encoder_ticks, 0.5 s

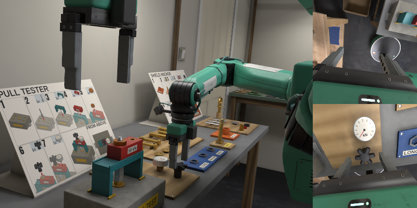R joints 95 26 -98 117 -89 82 -88, 455 -41 54, 0 0 -100, -2 -100 0, 75. L joints 16 120 7 112 126 -100 22, 377 474 348, 0 0 -100, 0 -100 0, 110. Torso joints 573. Camera 83 871 403, 45 -88 -18, -88 -46 6
3129,2346,928,3381,1037,2985,1045,75,2235,3410,2125,3319,3485,909,2303,110,573

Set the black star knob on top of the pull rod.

3111,2345,915,3379,1013,2974,1047,75,2236,3410,2125,3319,3485,909,2303,110,573
